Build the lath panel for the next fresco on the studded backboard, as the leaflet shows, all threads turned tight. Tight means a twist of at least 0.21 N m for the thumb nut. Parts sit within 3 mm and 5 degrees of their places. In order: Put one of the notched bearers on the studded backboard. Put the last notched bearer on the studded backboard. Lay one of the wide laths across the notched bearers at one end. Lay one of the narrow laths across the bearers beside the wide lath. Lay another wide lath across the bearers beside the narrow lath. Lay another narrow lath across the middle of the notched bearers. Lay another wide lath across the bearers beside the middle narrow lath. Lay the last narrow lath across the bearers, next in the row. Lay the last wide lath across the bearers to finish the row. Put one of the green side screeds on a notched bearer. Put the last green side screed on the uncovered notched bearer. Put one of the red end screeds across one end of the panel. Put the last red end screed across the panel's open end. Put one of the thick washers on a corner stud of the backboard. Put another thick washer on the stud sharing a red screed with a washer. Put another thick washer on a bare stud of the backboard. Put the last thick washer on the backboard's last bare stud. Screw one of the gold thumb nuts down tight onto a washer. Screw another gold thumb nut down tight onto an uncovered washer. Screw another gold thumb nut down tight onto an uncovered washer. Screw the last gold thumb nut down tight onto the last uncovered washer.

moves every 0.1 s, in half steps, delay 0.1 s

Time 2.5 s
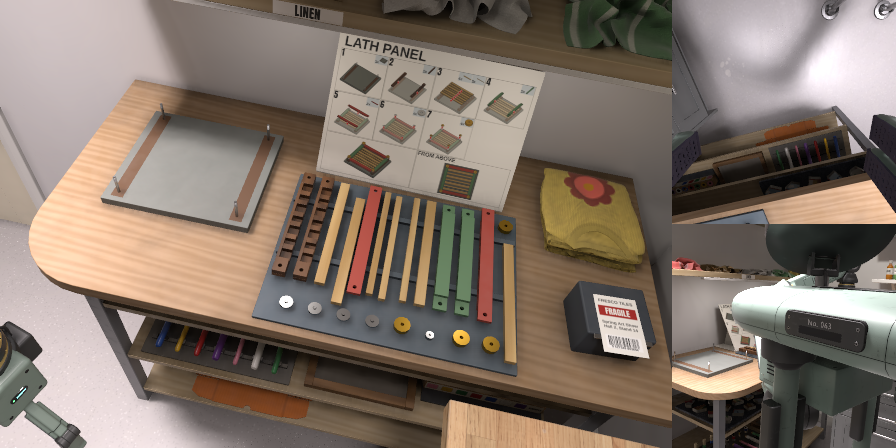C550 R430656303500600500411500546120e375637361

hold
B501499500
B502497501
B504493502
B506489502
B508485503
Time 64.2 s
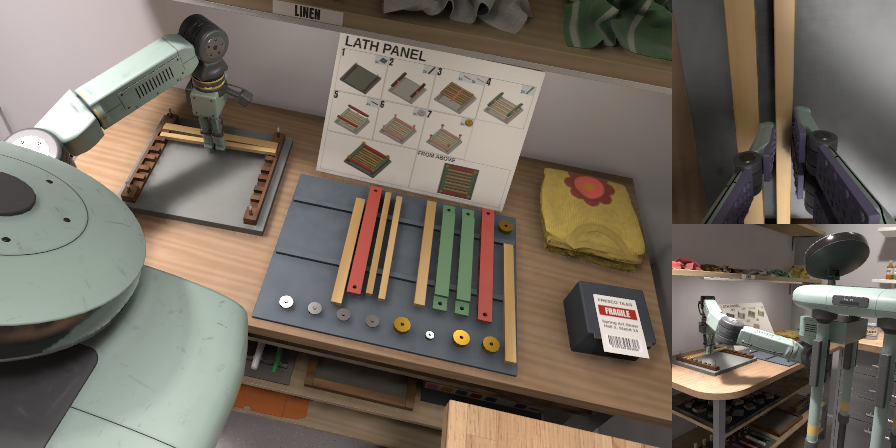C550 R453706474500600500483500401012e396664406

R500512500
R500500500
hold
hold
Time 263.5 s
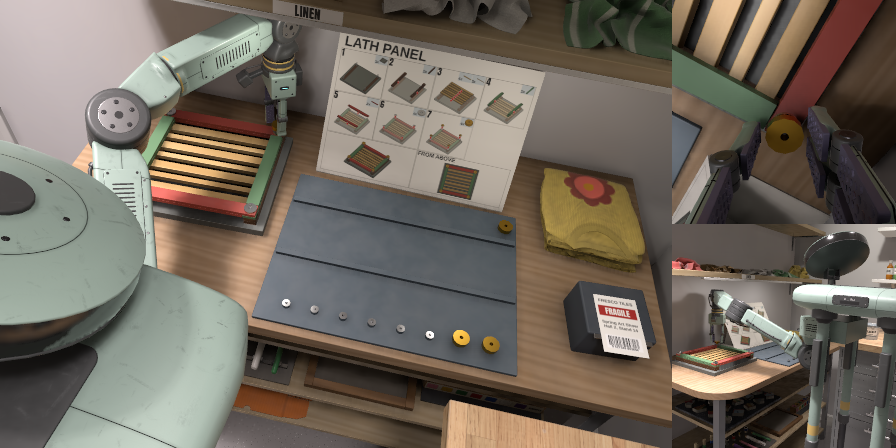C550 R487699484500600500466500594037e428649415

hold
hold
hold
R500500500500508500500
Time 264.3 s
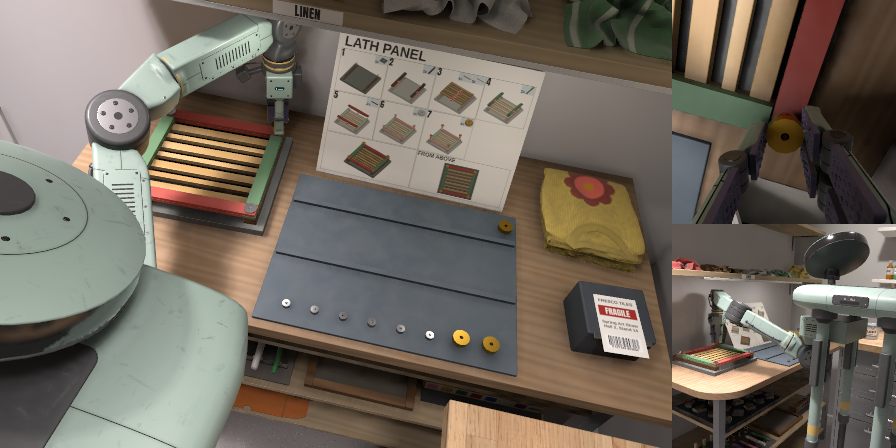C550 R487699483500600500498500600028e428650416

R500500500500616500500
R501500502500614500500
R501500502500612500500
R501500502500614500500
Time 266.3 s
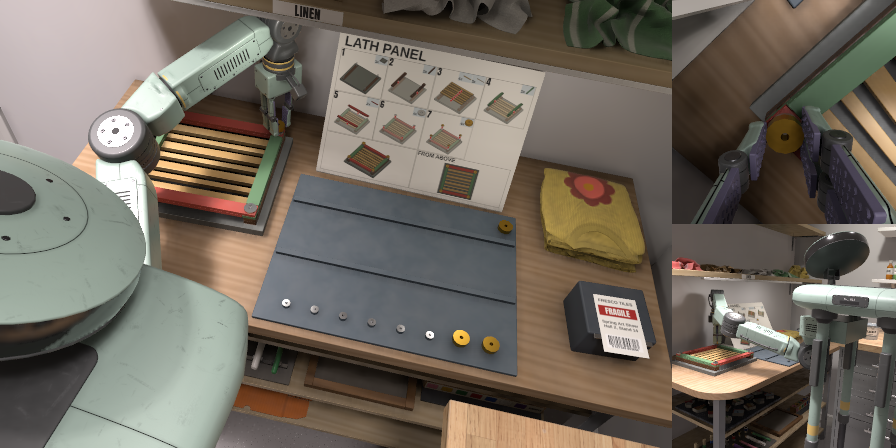C550 R487699484500600500411500455028e427664421

R499500498500614500500
R499500498500606500510
R499500498500566500500
R500500500500526500500
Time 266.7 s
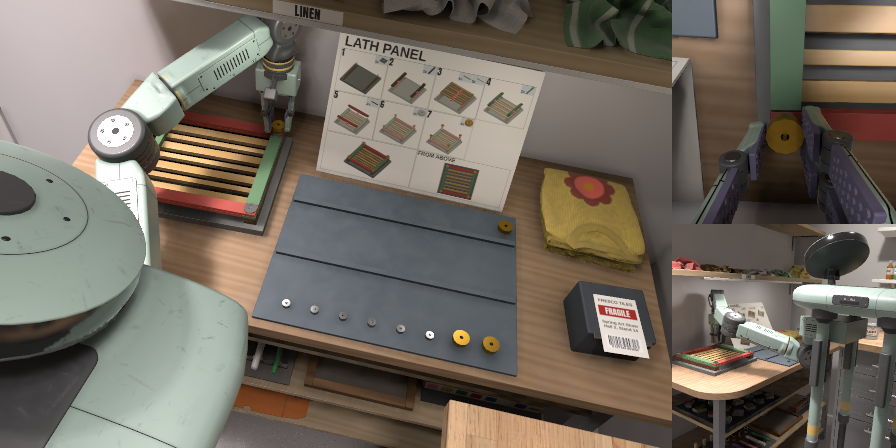C550 R487699484501600500405500530032e426664421

hold
R500500500500492500500
R500500500500454500500
R500500500500412500500
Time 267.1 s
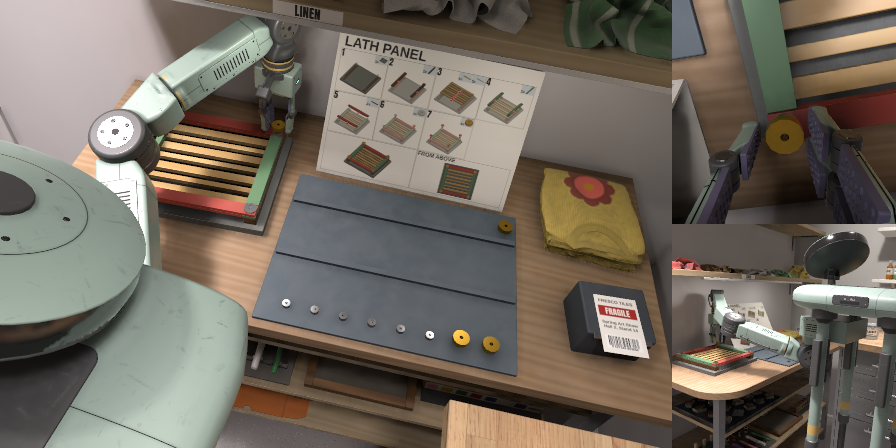C550 R487699484501600500406500533038e426664421

R500500500500390500500
R500500500500386500500
R500500500500388500500
R500500500500388500500
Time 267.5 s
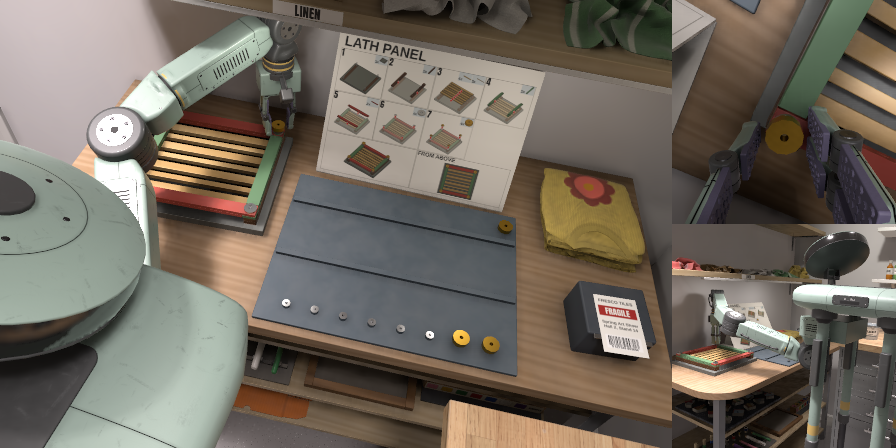C550 R487699484500600500408500462038e426662420

R500500500500388500500
R500500500499388498500
R498500501500388500500
R498500501500386500500
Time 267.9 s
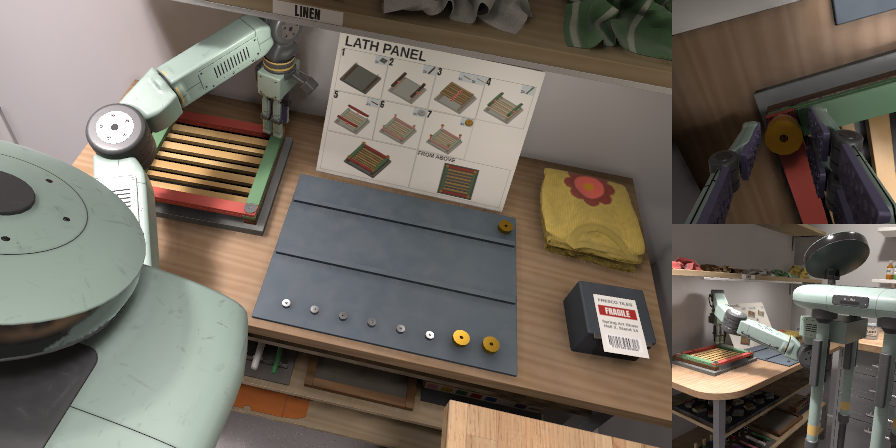C550 R487700484500600500476500403038e426659419

R500500500500388500500
R500500500500386500500
R500500500500386500500
R500500500500388500500
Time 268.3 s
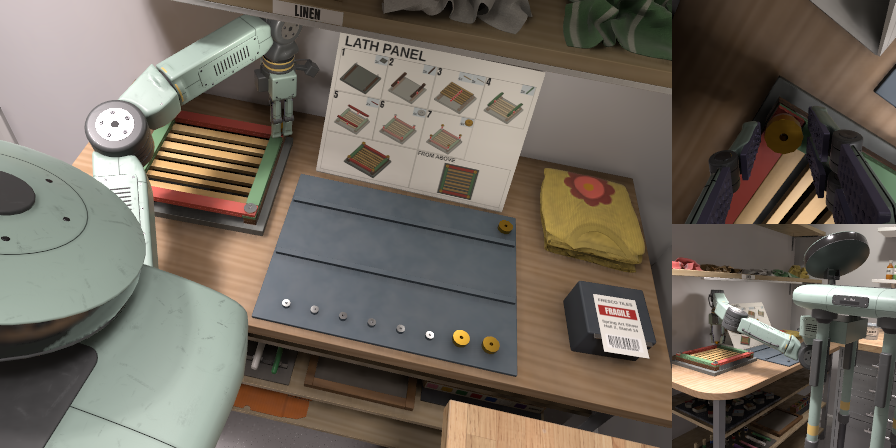C550 R487700484500600500555500416038e427656418

R500500500499386498500
R500500500500386500500
R500498500500386500500e503476490
R500498500500388500500
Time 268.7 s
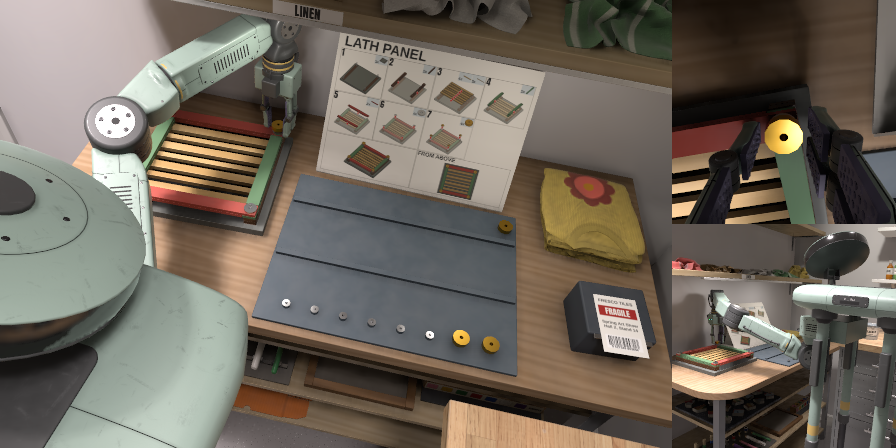C550 R487700484500600500597500475038e427654418

R500500500500388500500e499498498
R500502500500388500500
R500502500500386500500e500500500
R500498500500388500500e499506503
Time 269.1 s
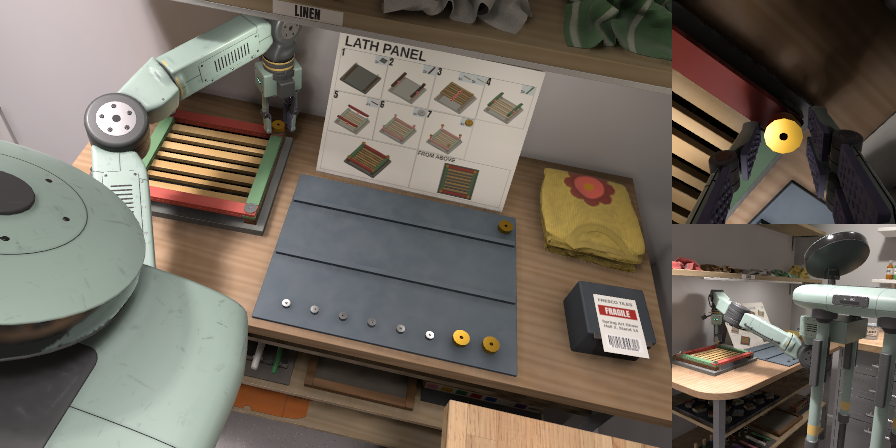C550 R487700484500600500584500555038e427652417

R500500500500386500500
R500502500500386500500
R500498500500388500500
R500498500500396500500
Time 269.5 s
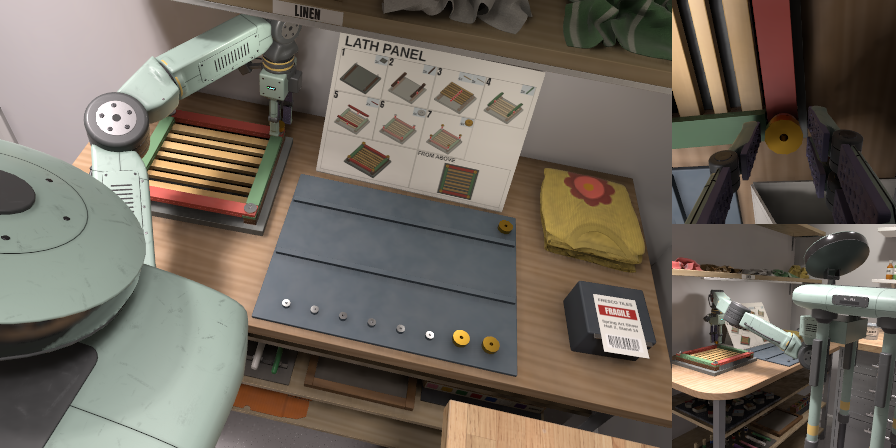C550 R487700484500600500516500599038e428651416

R500500500500434500500
R502500499500476500500
hold
R500500500
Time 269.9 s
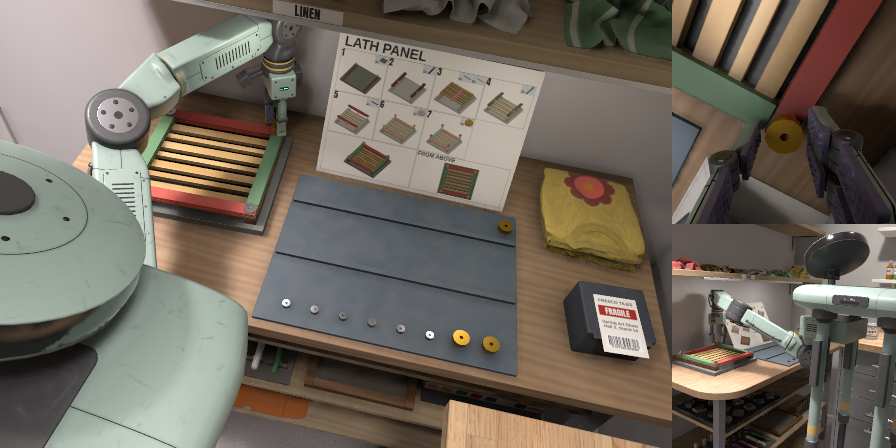C550 R487699484500600500466500594038e428649415

R500500500500502500480
hold
R500500500500500500500
hold
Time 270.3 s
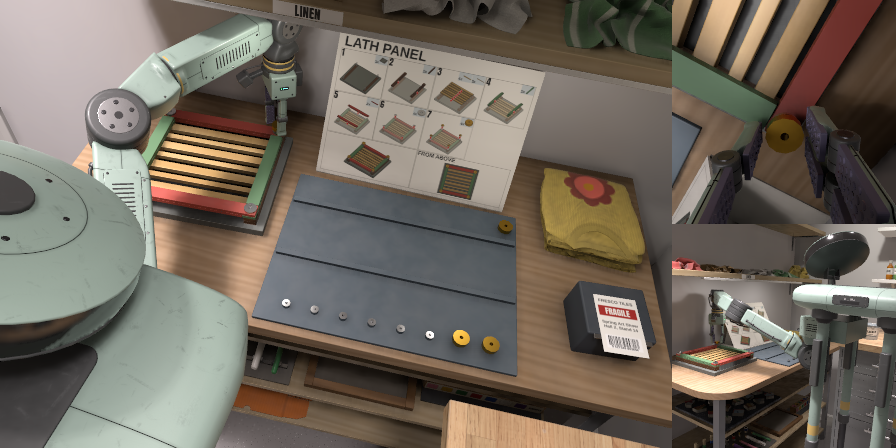C550 R487699484500600500467500594029e428649415

hold
hold
R500500500500508500500
R500500500500546500500
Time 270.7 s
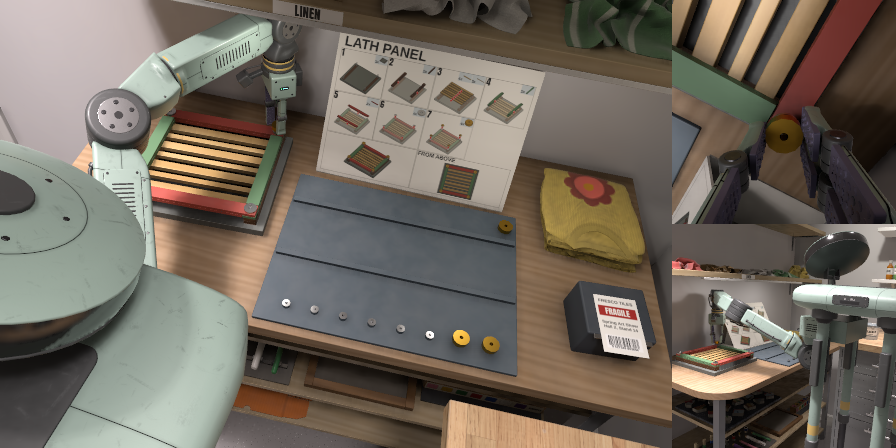C550 R487699484500600500466500594027e428649415

R500500500500588500500
R500500500500608500500
R500500500500614500500
R500500500500614500500
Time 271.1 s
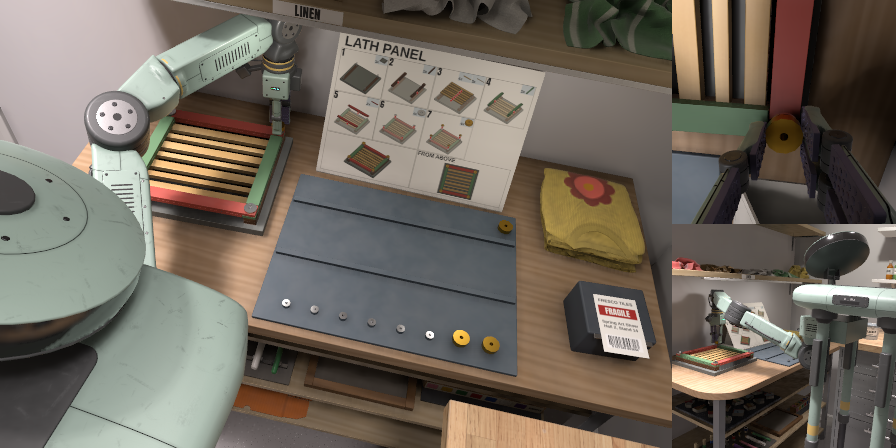C550 R487699484500600500519500598027e428651416

R500500500500612500500
R500500500500612500500
R500500500500612500500
R500500500500614500500
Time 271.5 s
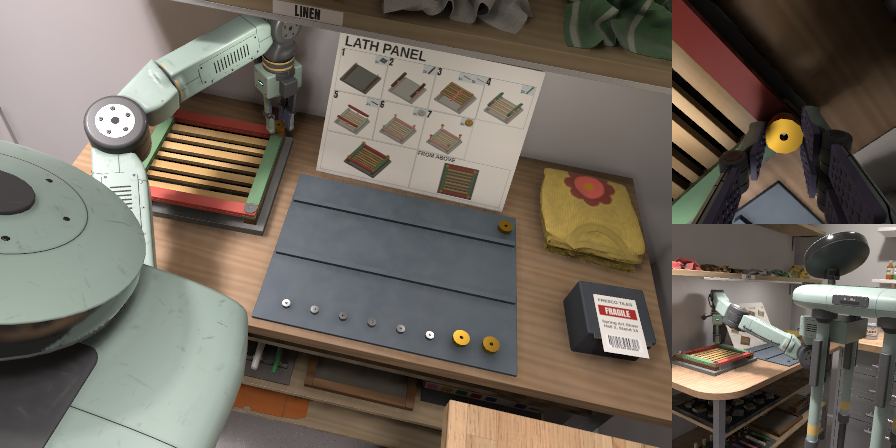C550 R487700484500600500585500552027e427655418

R500500500500614500500
R500500500500612500500
R500500500500614500500
R500500500500612500500
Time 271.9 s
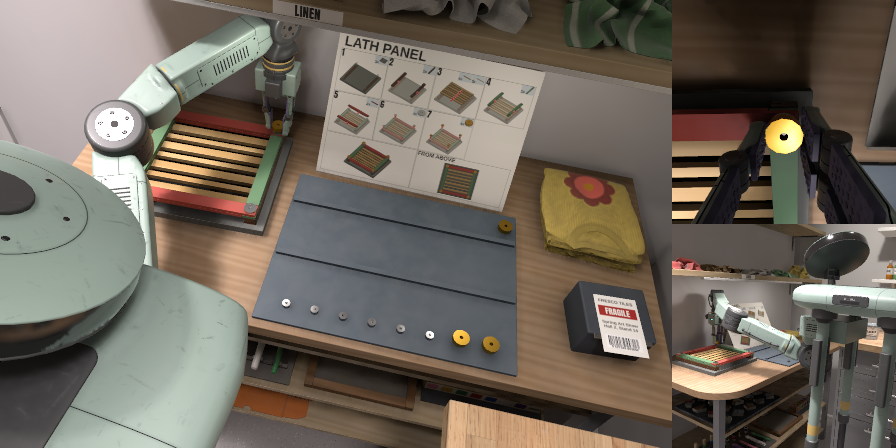C550 R487700484500600500592500461027e426659419

R500500500500612500500
R500500500500614500500
R500500500500614500500
R502500499500612500500
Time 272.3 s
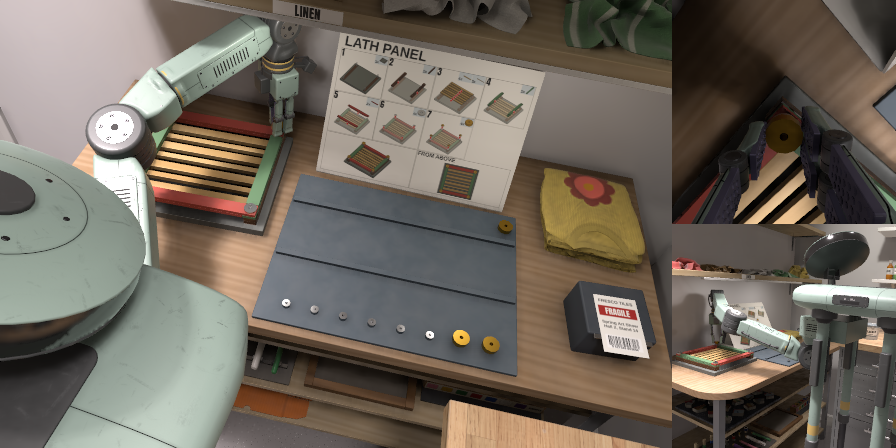C550 R487700484500600500543500410027e426661420

R502500499500614500500
R502500499500614500500
R500500500500614500500
R500500500500614500500
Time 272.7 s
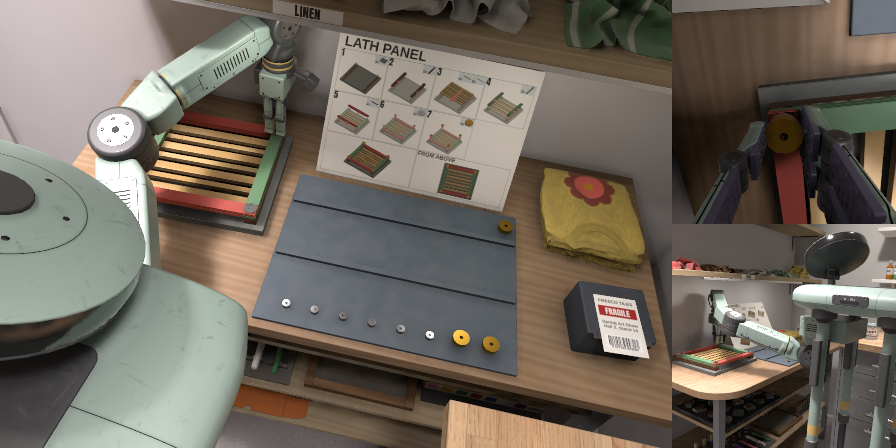C550 R487700484500600500453500412027e427663421

R502500499500614500500
R502500499500612500500e499498498
R502500499500612500500
R500500500500614500500e499496498
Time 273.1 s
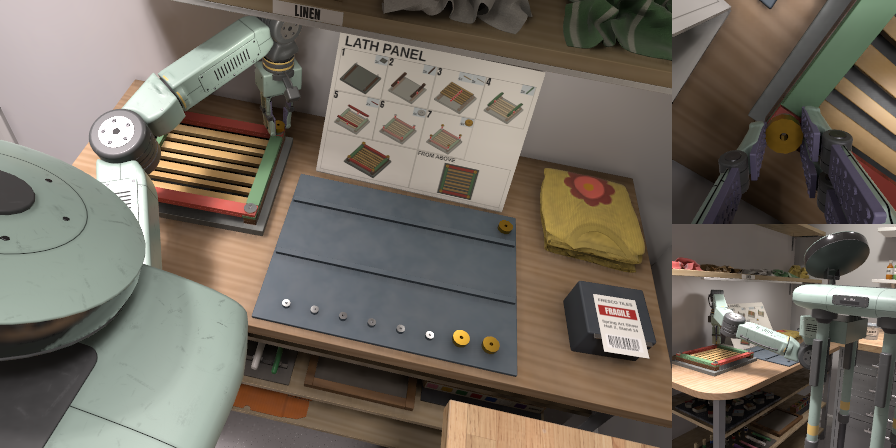C550 R487700484500600500403500475027e427664421

R500500500500606500510
R500500500500564500500
R500500500500524500500
hold
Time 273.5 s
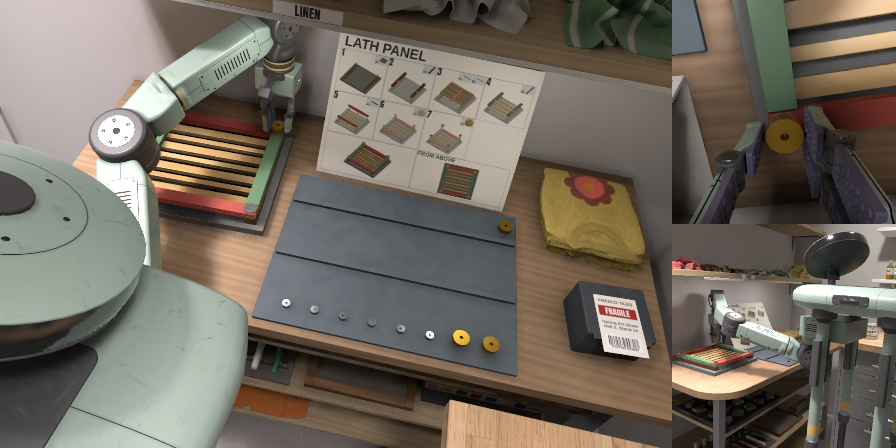C550 R487700484500600500406500534035e427664421

R500500500500492500500
R500500500500452500500
R500500500500412500500
R500500500500392500500
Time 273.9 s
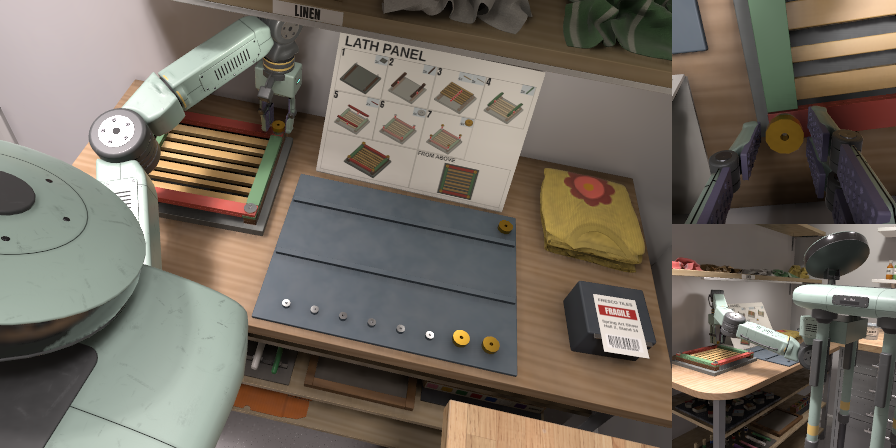C550 R487700484500600500401500513037e427663421

R500500500500388500500
R500500500500388500500
R500500500500386500500
R500500500500388500500
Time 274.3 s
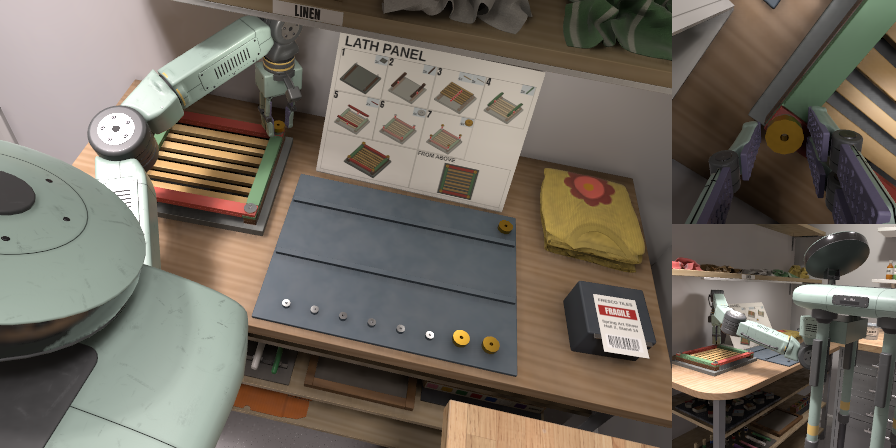C550 R487700484500600500417500444037e427661420

R500500500500386500500
R500500500500386500500
R499498498500386500500
R498500501500388500500
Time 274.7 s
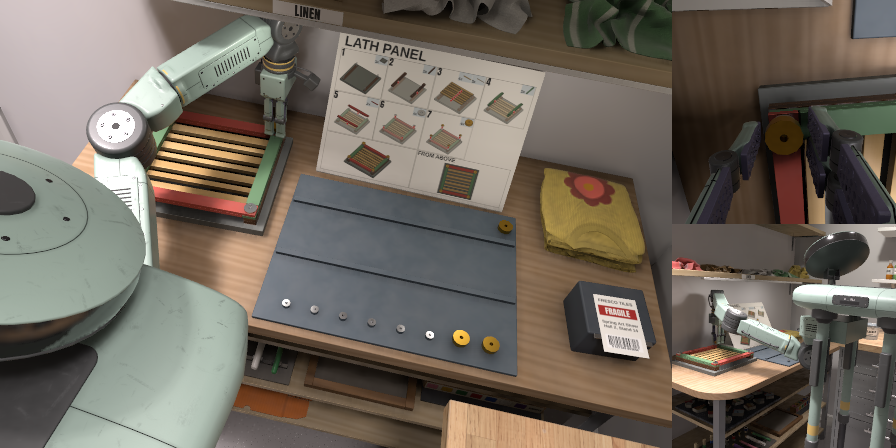C550 R487700484500600500485500401037e427659419

R500500500502388499500
R500500500500386500500
R500498500500388500500
R500500500500388500500
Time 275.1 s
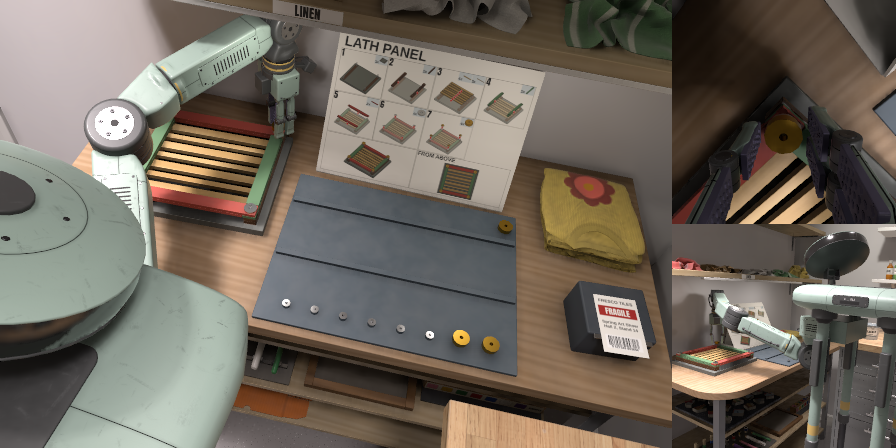C550 R487700484500600500563500423037e427656418

R500500500500386500500
R500500500500388500500
R500500500500386500500
R500500500500388500500e499498498
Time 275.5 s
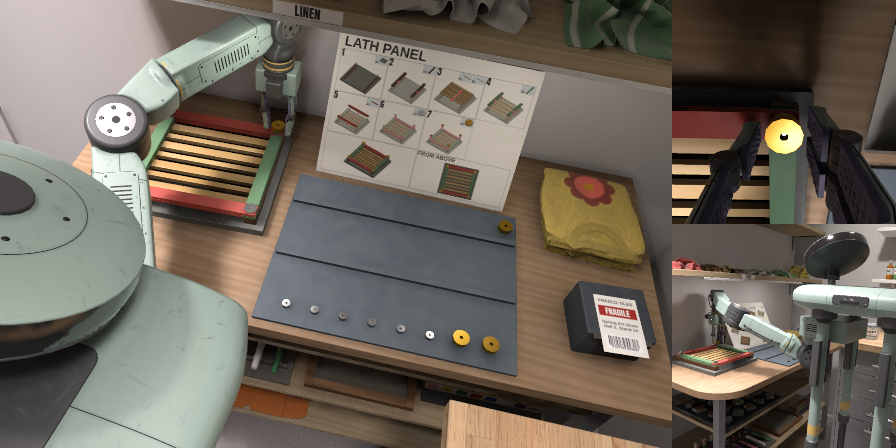C550 R487700484500600500600500505037e427652417

R500500500500386500500
R500502500500388500500
R500498500500388500500e498504501
R500498500500386500500
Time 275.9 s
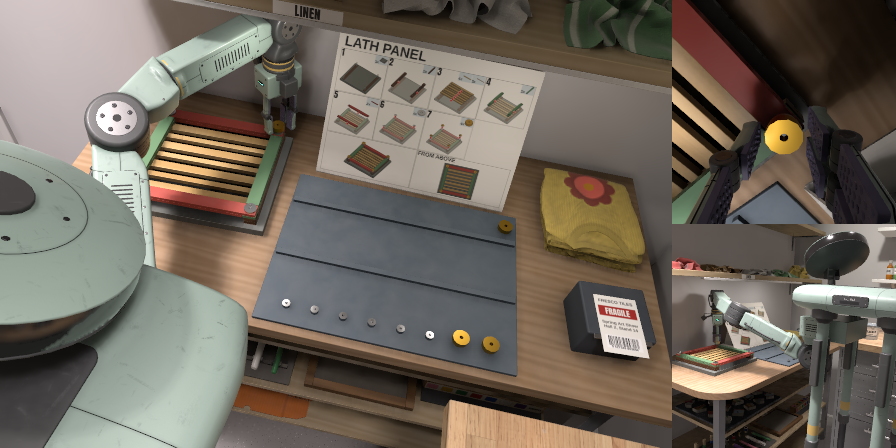C550 R487700484500600500572500570037e428651416

R500502500500388500500
R502500499500388500500
R500500500500394500500
R498500501500434500500
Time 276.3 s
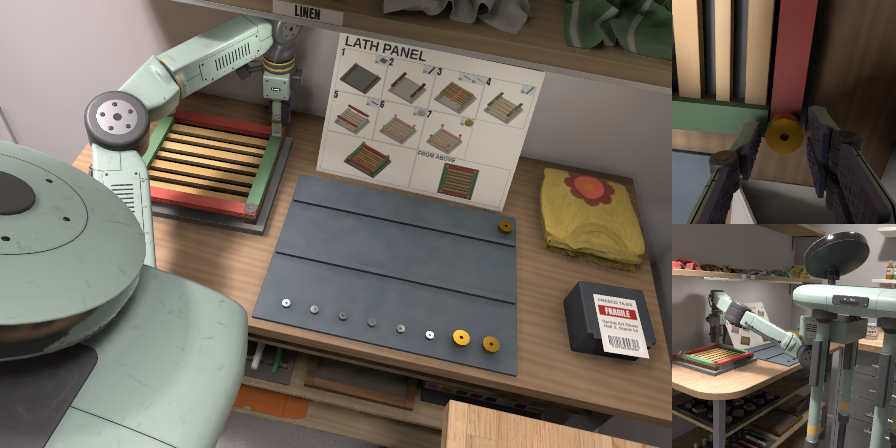C550 R487700484500600500496500600037e428650416

R500500500500474500500
hold
hold
R500500500500500500481
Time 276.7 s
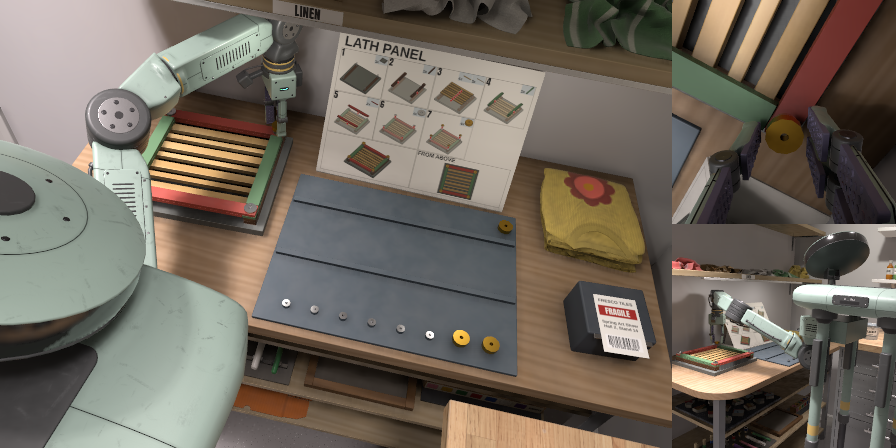C550 R487700484500600500467500594037e428649415

hold
hold
hold
hold
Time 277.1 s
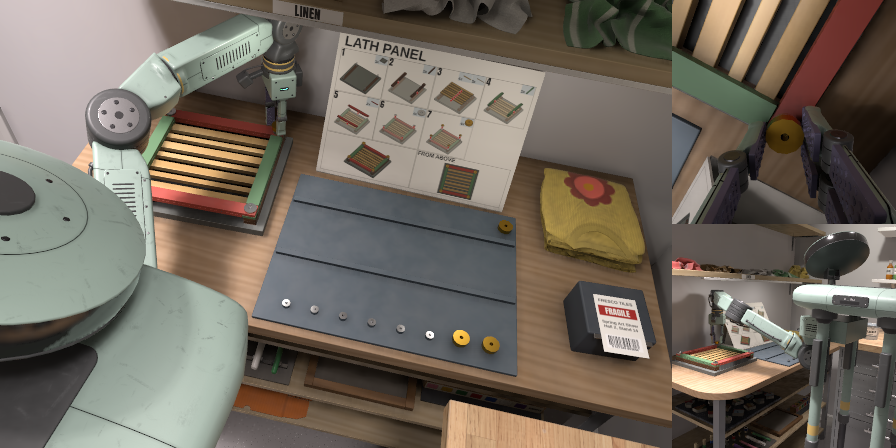C550 R487700484500600500467500594028e428649415

hold
R500500500500508500500
R500500500500546500500
R500500500500588500500
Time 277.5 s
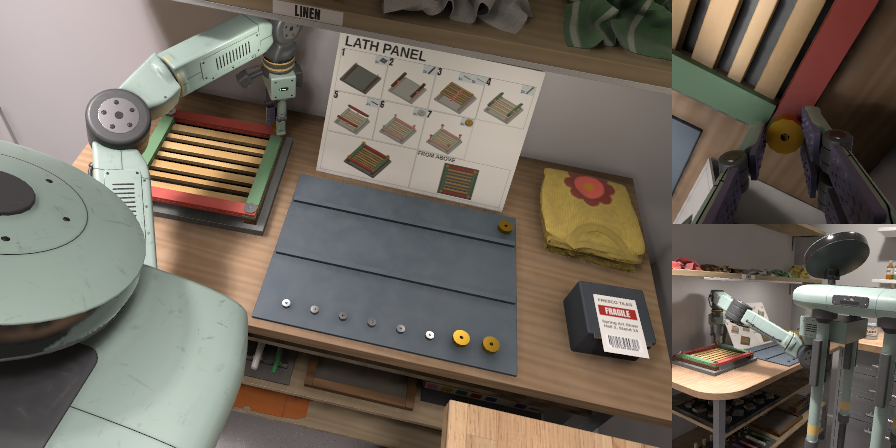C550 R487700484500600500473500596028e428649415

R500500500500608500500
R500500500500612500500
R500500500500612500500
R501500502499612498500
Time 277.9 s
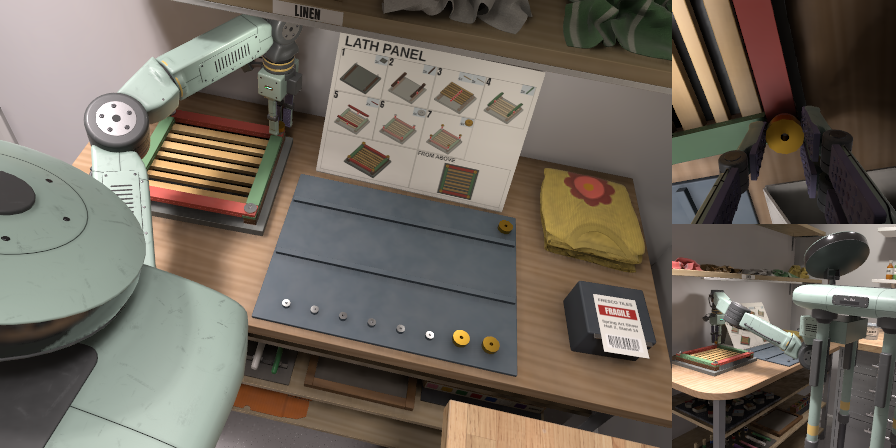C550 R487700484500600500558500582028e427653417

R501500502499612498500
R502500499500612500500
R502500499500614500500
R502500499500614500500
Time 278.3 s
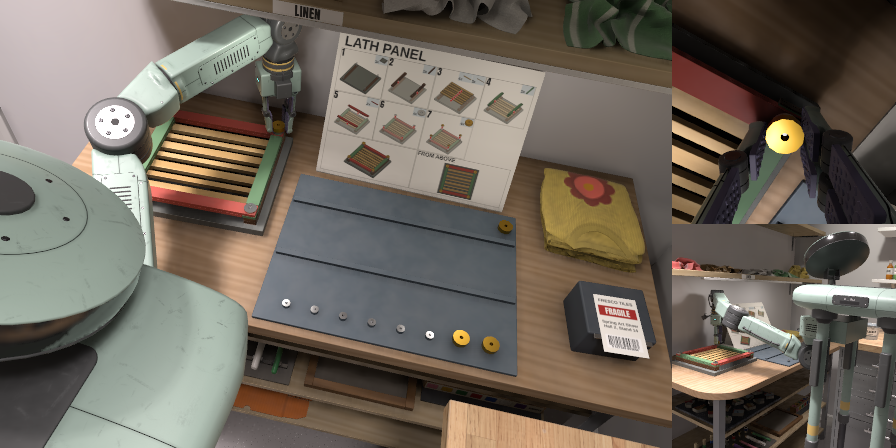C550 R486700484500600500599500514028e427656418

R502500499500616500500
R502500499500616500500
R502500499500614500500
R502500499500612500500
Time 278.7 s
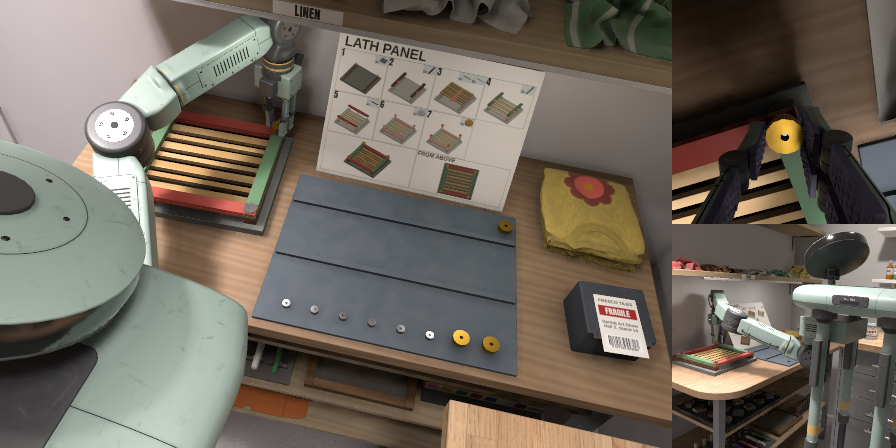C550 R486700484500600500582500443028e426659419

R502500499500614500500
R502500499500616500500
R502500499500614500500
R501500497500614500500
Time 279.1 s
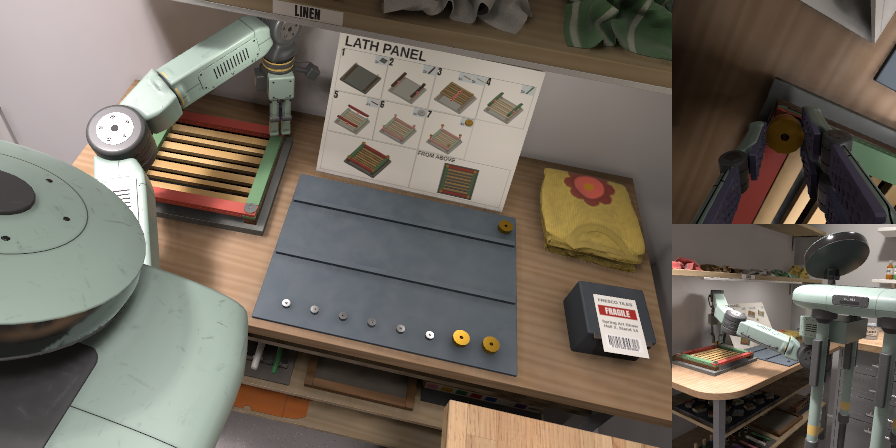C550 R487700484500600500513500401028e426661420

R501498497500612500500
R501498497500614500500
R501498497500612500500
R501498497500606500500
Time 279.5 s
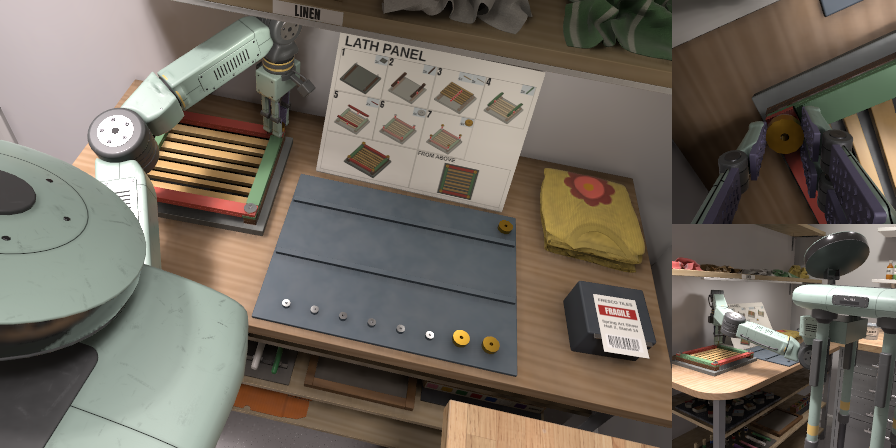C550 R487700484500600500436500423028e426663421

R499498498500584500500
R500500500500478500500
hold
hold
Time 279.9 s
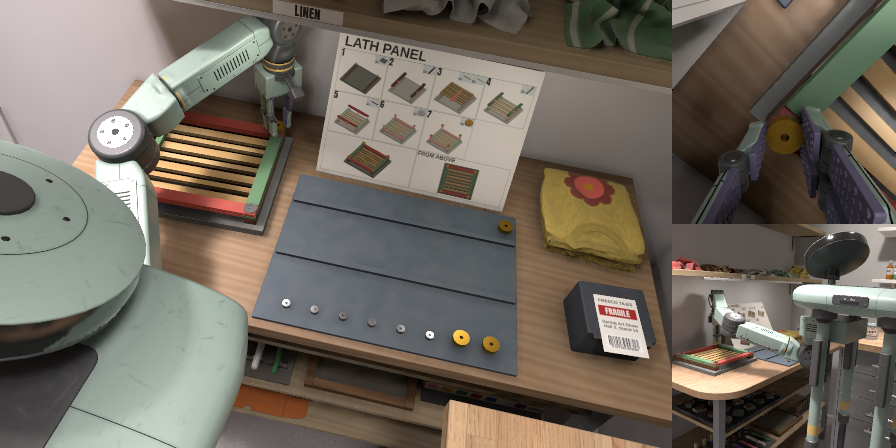C550 R487700484500600500421501439028e426664421

hold
hold
R498500501500512500500
R498500501500524500500
R500500500500530500500
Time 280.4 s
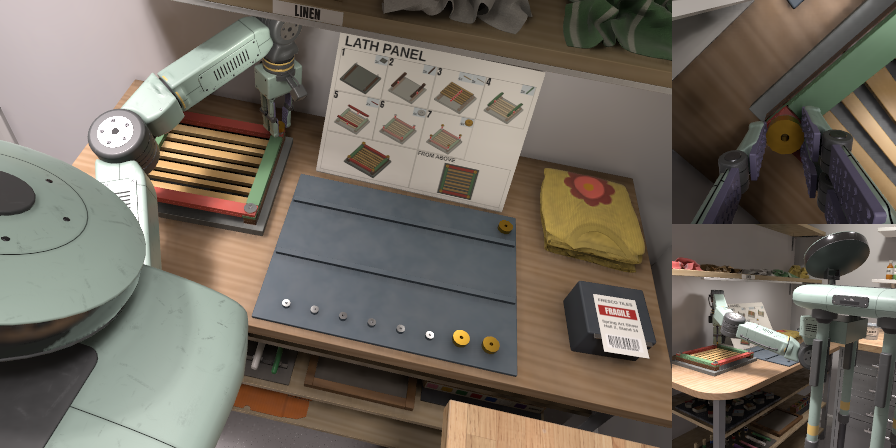C550 R487700484501600500420501440027e426664421

R500500500500528500500
R500500500500520500500
hold
hold
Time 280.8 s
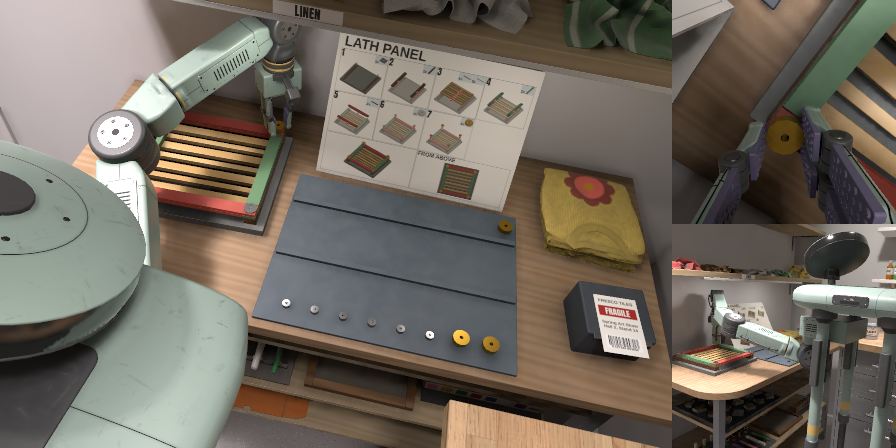C550 R487700484501600500410501456028e426664421

R498500501501512502500
R498500501501522502500
R498500501500518500500
hold
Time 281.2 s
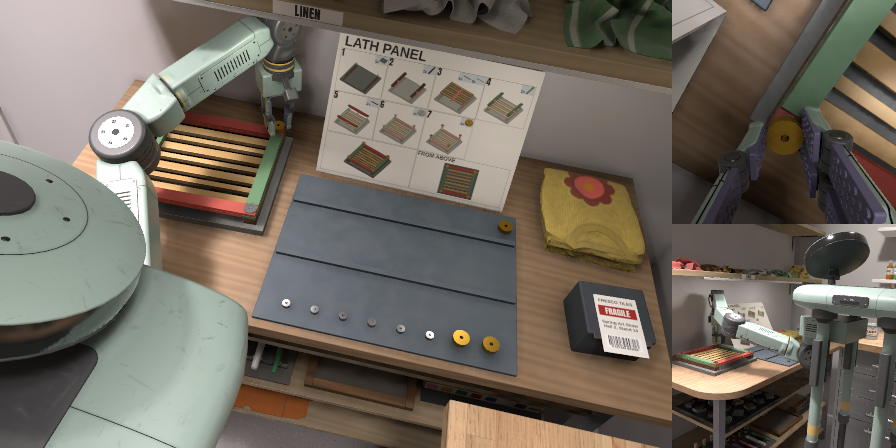C550 R487700483500600500406500465028e426665421

hold
R499500503503512501500
R499500503503524501500
R499500503500520500500
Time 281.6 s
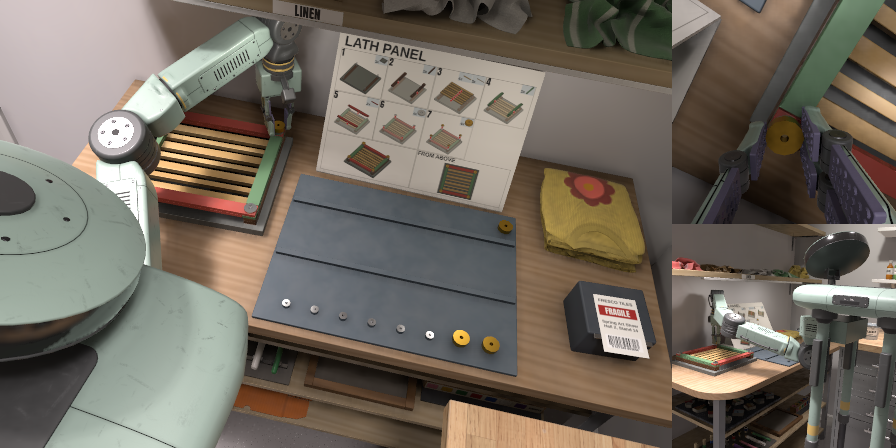C550 R487700483500600500404500471027e426665421

hold
hold
R499500503502512499500
R499500503502522499500
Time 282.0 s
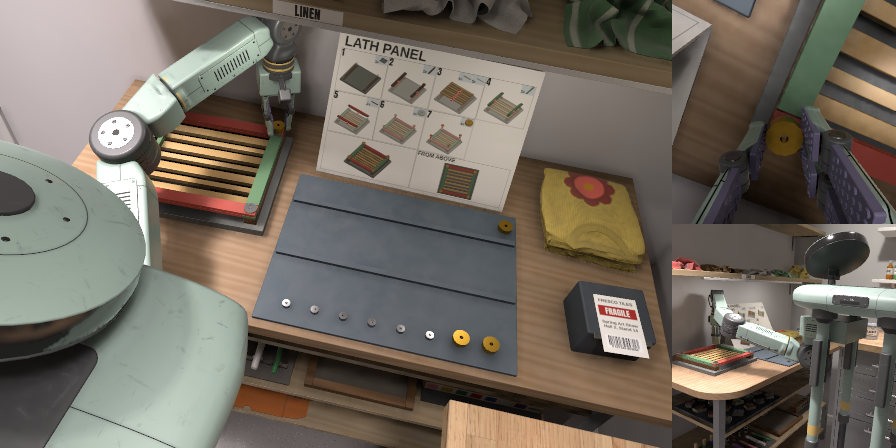C550 R487700483500600500403500477027e426665421

R500500504503518501500
hold
hold
R500500500500500500500
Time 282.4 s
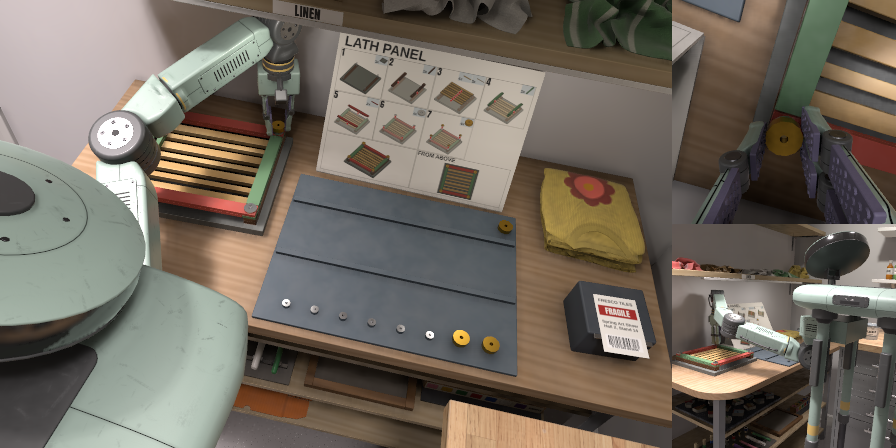C550 R487700483500600500401500486027e426665421

hold
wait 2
R500500500500500500511
R501500502
R500500504
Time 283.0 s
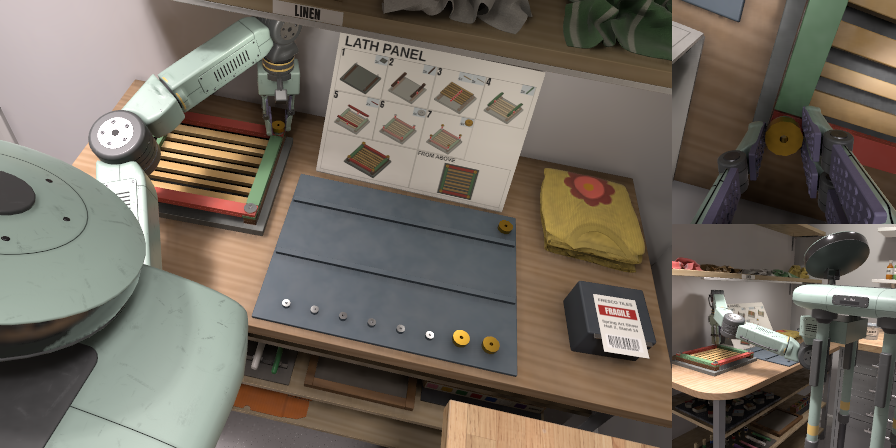C550 R487700483500600500401500486035e426665421

R501500502502502499500
R500500500
hold
hold
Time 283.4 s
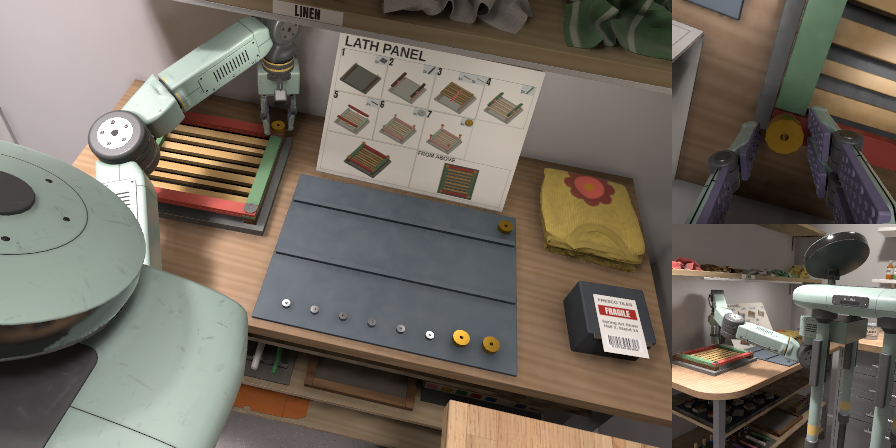C550 R487700484501600501401501487038e426665421

R502486499
R504472494500498500500
R516466476500492500500
R529472460500484500505
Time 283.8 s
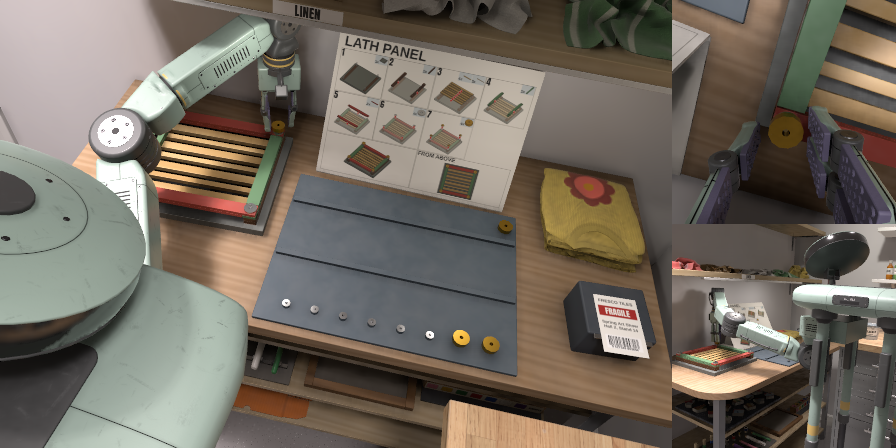C550 R488695482501600501401501485038e427663421

R544482439500472500500
R553490424500462500500
R557496418498454501500
R562498414498450501500
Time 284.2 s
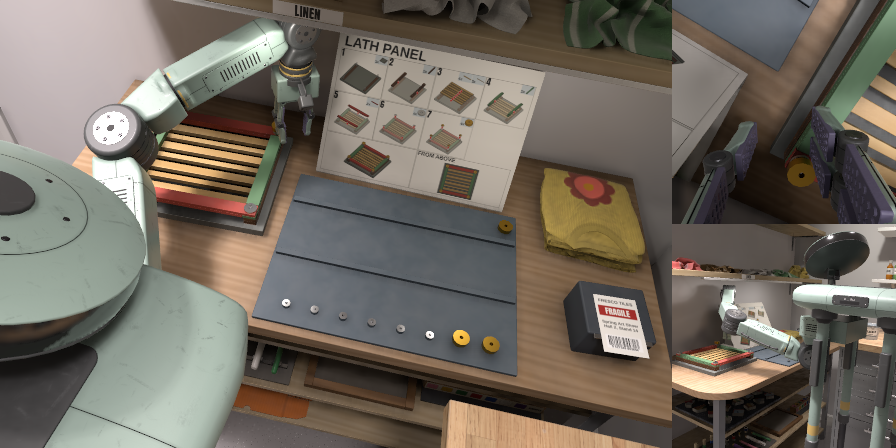C550 R499692467500600501408500460043e427660420

R565500411499446498500
R563500411499444498500
R563500411497442499500
R563500411498440501500
